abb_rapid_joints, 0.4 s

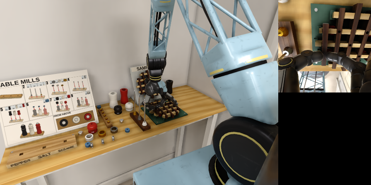R joints -8 33 -16 119 14 28 69, 624 -66 55, 2 -5 -100, 6 -100 5, 4, tips 0 -15 158, 30 120 161, 0 12 160, -30 121 159. Torso joints 524. Base. Camera -73 313 547, 83 -34 -44, -38 -93 -1
MoveAbsJ [-8.0,33.0,-16.3,119.2,13.5,28.1,68.9], vmax, fine, tool0;
g_MoveTo 4.3;
Set_thumb [0.0,-15.3,158.3];
Set_index [30.3,120.5,160.8];
Set_middle [0.0,12.3,160.4];
Set_ring [-30.3,121.3,159.1];
Set_torso [524.2];
Set_base [0.0,0.0,0.0];

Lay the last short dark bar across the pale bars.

MoveAbsJ [-7.5,33.7,-15.7,119.5,14.0,26.8,68.5], vmax, fine, tool0;
g_MoveTo 0.0;
Set_thumb [0.0,-5.9,152.7];
Set_index [30.3,120.8,160.5];
Set_middle [0.0,-3.1,151.2];
Set_ring [-30.3,121.5,159.0];
